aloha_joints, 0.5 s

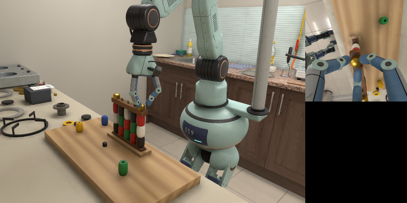R joints -9 12 100 -1 60 51, 450 73 212, 0 0 -100, 75 -66 0, 25, tips 0 -21 146, 18 6 145, -17 14 146. Torso joints 279. Base. Camera 908 625 450, -64 -70 -31, -74 67 4
[-0.162, 0.214, 1.753, -0.023, 1.045, 0.897, 0.18, 0.000, -0.021, 0.146, 0.018, 0.006, 0.145, -0.017, 0.014, 0.146, 0.279, 0.000, 0.000, 0.000]

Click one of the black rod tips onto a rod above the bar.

[-0.024, 0.274, 1.587, 0.000, 1.148, 0.739, 0.22, 0.000, -0.023, 0.147, 0.021, 0.012, 0.147, -0.020, 0.013, 0.147, 0.279, 0.000, 0.000, 0.000]
